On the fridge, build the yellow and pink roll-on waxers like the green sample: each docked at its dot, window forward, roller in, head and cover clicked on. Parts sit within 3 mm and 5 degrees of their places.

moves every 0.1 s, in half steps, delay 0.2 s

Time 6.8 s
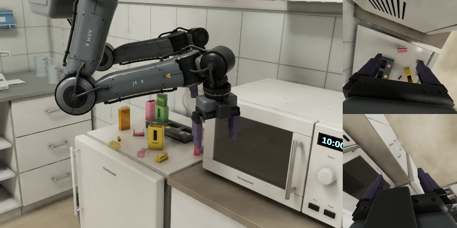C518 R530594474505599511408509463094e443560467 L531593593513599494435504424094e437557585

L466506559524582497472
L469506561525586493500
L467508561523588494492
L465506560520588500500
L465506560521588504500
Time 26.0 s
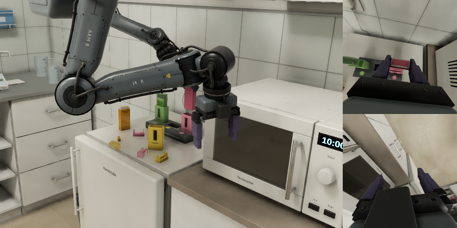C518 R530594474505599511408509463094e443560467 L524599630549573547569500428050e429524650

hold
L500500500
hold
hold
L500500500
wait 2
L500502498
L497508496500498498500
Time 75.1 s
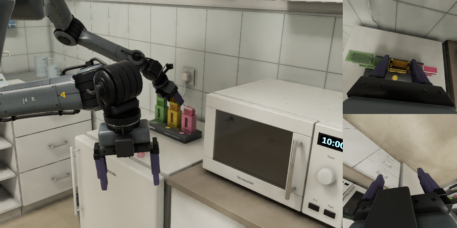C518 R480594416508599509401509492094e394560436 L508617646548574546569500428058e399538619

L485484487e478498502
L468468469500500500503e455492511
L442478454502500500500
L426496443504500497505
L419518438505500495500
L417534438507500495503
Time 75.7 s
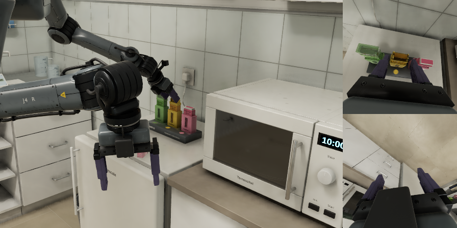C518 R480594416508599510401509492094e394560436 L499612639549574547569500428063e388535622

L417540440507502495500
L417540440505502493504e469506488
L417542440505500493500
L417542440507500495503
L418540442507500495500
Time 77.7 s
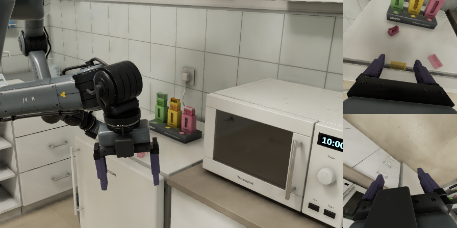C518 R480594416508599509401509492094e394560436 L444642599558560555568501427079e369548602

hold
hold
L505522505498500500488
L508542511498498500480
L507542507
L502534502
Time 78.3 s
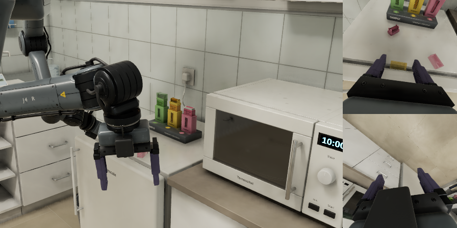C518 R480594416508599509401509492094e394560436 L444645601558560555568500427060e370550600

L500520500500500500500
hold
hold
L498500500500500500481
hold
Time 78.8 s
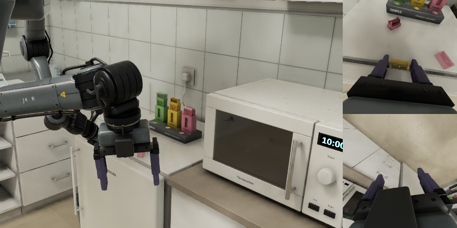C518 R480594416508599509401509492094e394560436 L445651601558560555569500428059e372552597

L500500498
hold
hold
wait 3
L502476502
L510452508
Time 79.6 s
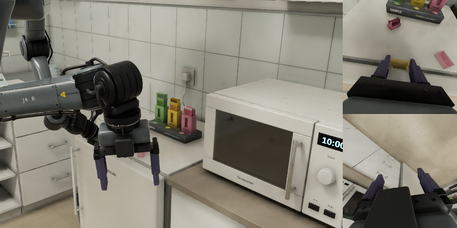C518 R480594416508599509401509492094e394560436 L445651601558560555569500428051e372552597

L532442527496500503500
L555442542495500505500
L571446552495500505500
L573452553495500505500
L573454553493502507500
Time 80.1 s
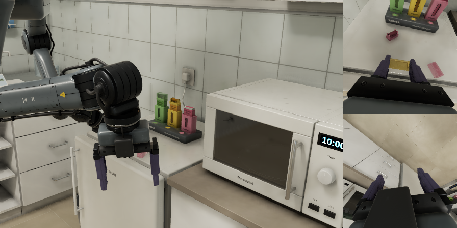C518 R480594416508599510401509492094e394560436 L454638607556563554569500428051e373544610

L574452555493502507500
L572452556493500505500
L573452553493500505500
L573452551493500507500
L571452554493500507500
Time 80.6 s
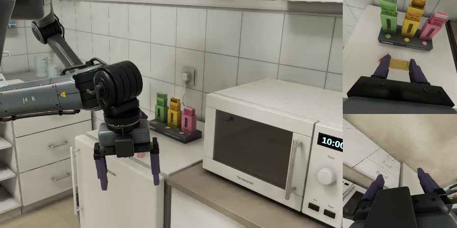C518 R480594416508599509401509492094e394560436 L474625622552569550569500428051e379535621

L571454554493500507500
L571454554493500507500
L571454550493502505500
L566456548493502505500
L557464542495500505500
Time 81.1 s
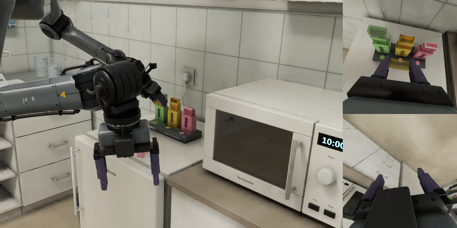C518 R480594416508599509401509492094e394560436 L495612637548575546569500428051e388534623

L545474532495500505500
L530496521
L519514515498500502500
L509516506
L504510501
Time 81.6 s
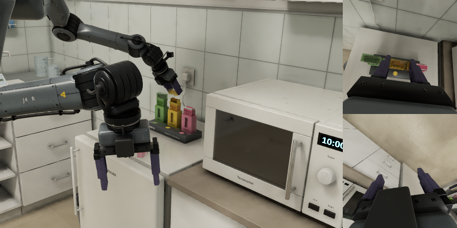C518 R480594416508599509401509492094e394560436 L508606646545579542569500427051e398535621

L500506500
hold
hold
hold
hold
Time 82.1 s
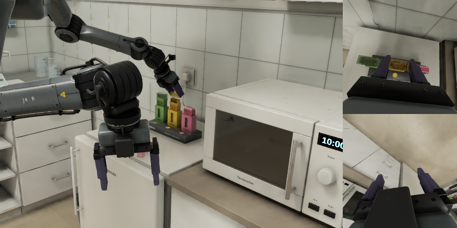C518 R480594416508599509401509492094e394560436 L509608646545579542569500427051e399536621

L498504500
L498510500
L500514498
L500512498
L500508500
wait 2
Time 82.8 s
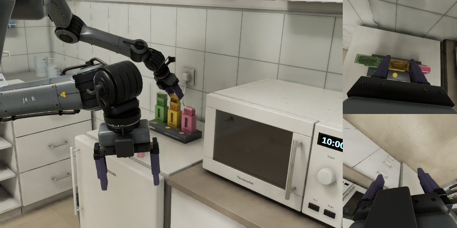C518 R480594416508599509401509492094e394560436 L508611646545579542569500427051e400536620

L500500500
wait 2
L500512500
L500520500
L498520498
L498516498
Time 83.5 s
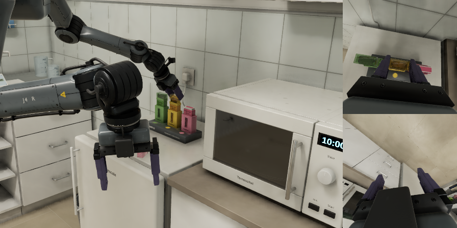C518 R480594416508599509401509492094e394560436 L508613646545579542569500427051e400537620

L495520495
L493526493
L493528493
hold
L495514495
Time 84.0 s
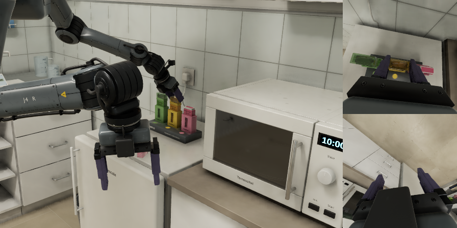C518 R480594417508599510401509492094e394560436 L509614646546578543569500428051e400537619

L495502497
L498496498
L500490500e498502498
L500484502
L500486500
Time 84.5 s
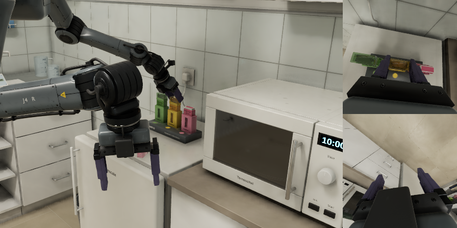C518 R480594416508599509401509492094e394560436 L508613646545579542569500427051e400537620

L500490500
hold
hold
hold
L500508500
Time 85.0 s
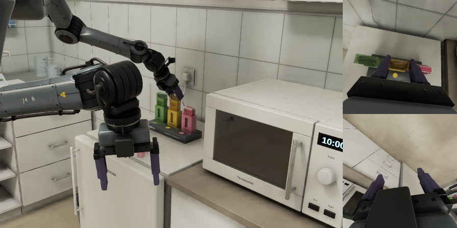C518 R480594416508599509401509492094e394560436 L508611646545579542569500427051e399537620

L500518500
L500516498
L498508500500500500510
L500504500500500500507
hold
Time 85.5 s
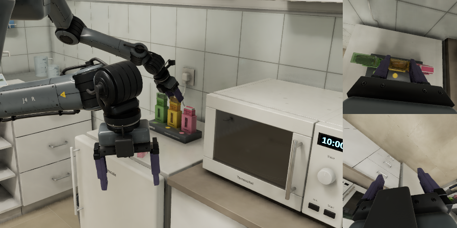C518 R480594416508599509401509492094e394560436 L508614646545579542569500427051e400537619

hold
hold
hold
hold
hold
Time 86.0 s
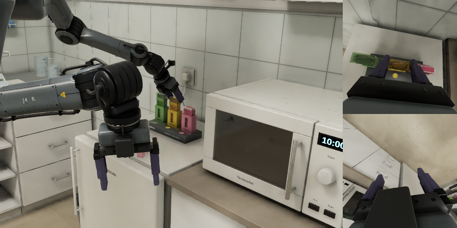C518 R480594416508599509401509492094e394560436 L508614646545579542569500427058e400537619

L485482487
L469470475500496500504
L446484472504480497500
L429506471505464495509
L418532475507454495500
L418548485509448496513
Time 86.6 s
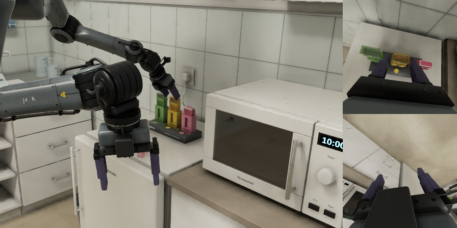C518 R480594417508599510401509492094e394560436 L500610641541578548576500435058e391537621

L420556487511444496500
L420558485511444496505
L418558485512446498500
L424560484512448500500
L447564490510462500500
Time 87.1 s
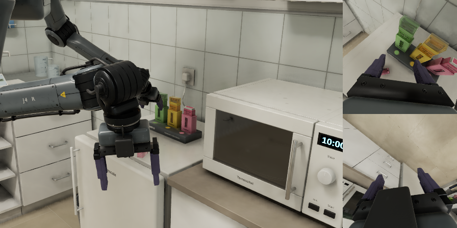C518 R480594416508599509401509492094e394560436 L477624637515571569598500479076e393541616

L472564493506480501500
L485550499
L496534499500498500500
L500518500
hold
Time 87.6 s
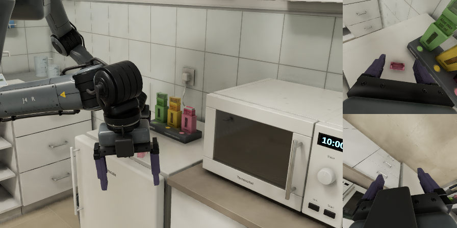C518 R480594416508599509401509492094e394560436 L466640635498567575600500503076e399548607

hold
hold
hold
L499514506500498500496
L499530515500498500487
L500536510498498500500
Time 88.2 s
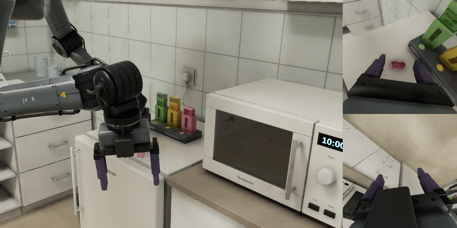C518 R480594416508599509401509492094e394560436 L466641635498567574600500503076e400548606

L499536506500498500482
L500530502
L500522500
L500510500
hold
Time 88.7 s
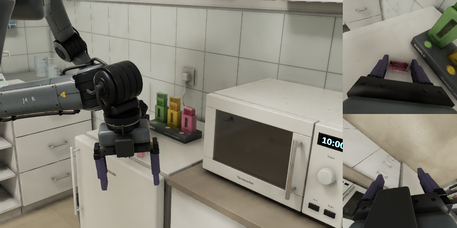C518 R480594416508599509401509492094e394560436 L466650637496567574600500505058e404552600

hold
L500500500498500500481
hold
hold
hold
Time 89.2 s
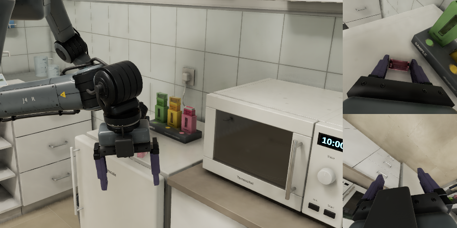C518 R480594416508599509401509492094e394560436 L466651637496567574600500505058e404552600

hold
hold
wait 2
L500478500
L502452500
L513428502502506500500e471478542
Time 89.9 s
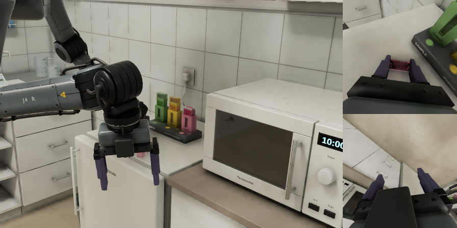C518 R480594416508599509401509492094e394560436 L466651637496567574600500505050e403551601

L529416501502512500500e478470547
L550418497500520500500
L571426497500530500500
L580436495500534500500
L586440494500536500500
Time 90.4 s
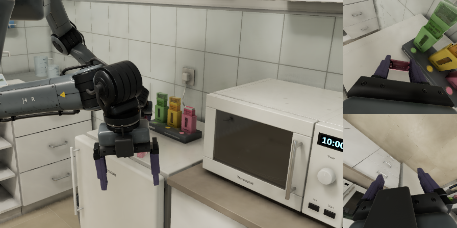C518 R480594416508599510401509492094e394560436 L475630636506567574600500492050e400543614

L588442493500538500500
L588442493500538500500
L588442491500538500500
L590442489500538500500
L590442491498538500500e513492504
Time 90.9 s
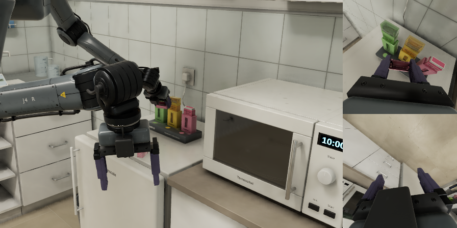C518 R480594416508599509401509492094e394560436 L498614634530567568591501459050e404537619

L588452491498538498500e515496501
L573492490500534498500e526500495
L557528491500526500500
L533544494500516500500
L512540498
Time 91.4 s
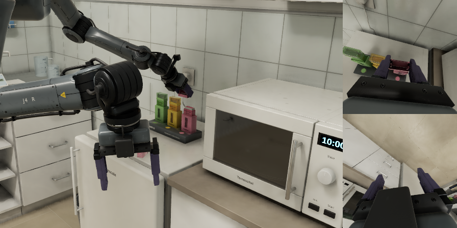C518 R480594416508599509401509492094e394560436 L521605631551567553572500431050e411536618

L500530500
L498516500
L500506500
hold
hold
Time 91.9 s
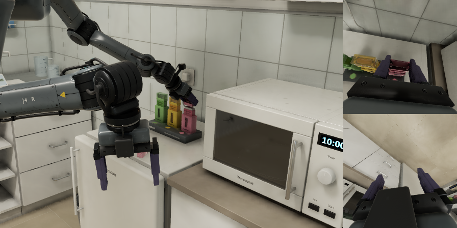C518 R480594416508599509401509492094e394560436 L524613630554567551569500427050e413538616

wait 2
L500506498
L500510498500498500500
L500512498
L500512500
L500514500
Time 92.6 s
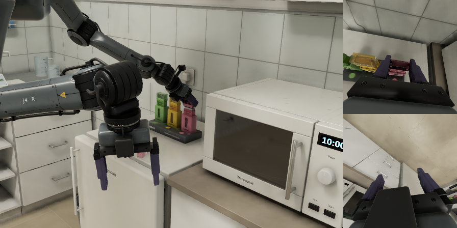C518 R480594416508599509401509492094e394560436 L524614630553567551569500428050e414538615

L497520496
L493524493
L493528493
L493528493
hold
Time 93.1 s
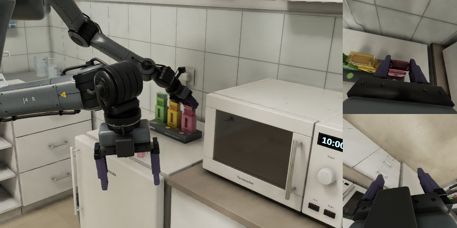C518 R480594417508599510401509492094e394560436 L524616630554566552570500428050e415539614

hold
L495512497
L498504498496500503510
L500502500498500502508
hold
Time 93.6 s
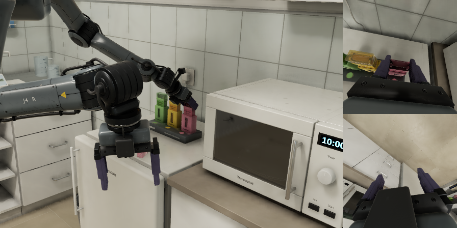C518 R480594416508599509401509492094e394560436 L524617630553567552570500428050e415539614

hold
hold
hold
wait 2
L485482487
L470468469500504500503
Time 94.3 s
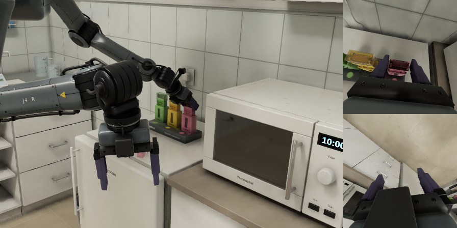C518 R480594416508599509401509492094e394560436 L524617630553567552570500428058e415539614

L450478450498518500500
L437500435498532502506
L430524430498544502500
L431540428496552503510
L429546428498554502500
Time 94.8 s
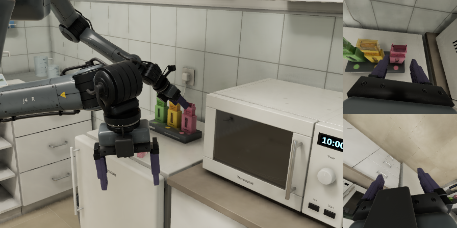C518 R480594416508599510401509492094e394560436 L510615616562569538552500415064e401533623

L429548426498554502504
L427550426499554504500
L427548426499552504503
L425548427499552504500
L427546428499552504503
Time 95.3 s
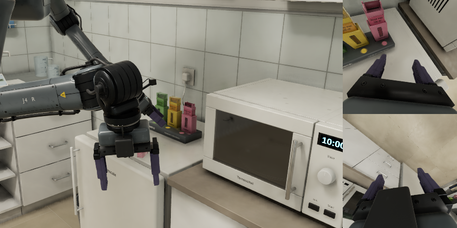C518 R480594416508599510401509492094e394560436 L489628596570571503504500400075e392529627

L435544439501546504500
L448542453500536502500
L470540471498522502500
L490534490
L500518500500500500500
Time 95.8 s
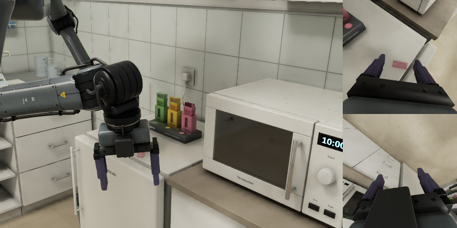C518 R480594416508599509401508492094e394560436 L473640582564573477467500406078e390530626

L500506500
hold
hold
hold
L512520498500502500490
L522538496500504500481
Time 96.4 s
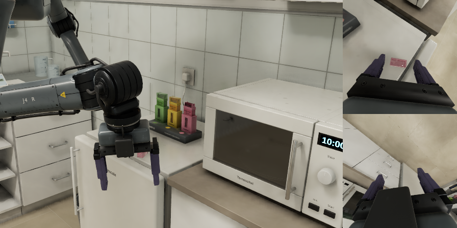C518 R480594416508599509401509492094e394560436 L474642582564573477467500406078e390532625

L517540495
L504534499
L496522501
hold
hold
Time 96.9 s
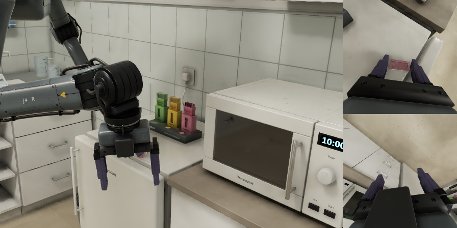C518 R480594416508599509401509492094e394560436 L476651581564573476465500406059e394538620

L500500500500500500481
L500500500
hold
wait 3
L502476502
L507454507500496500500
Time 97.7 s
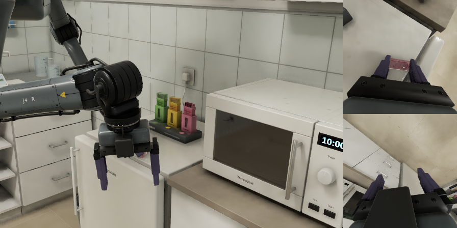C518 R480594416508599509401509492094e394560436 L476651581564573476465500406051e394538620

L526442530502482500500
L545440546500470500500
L558442558500464500500
L563444565500460500500
L563446565500458500500
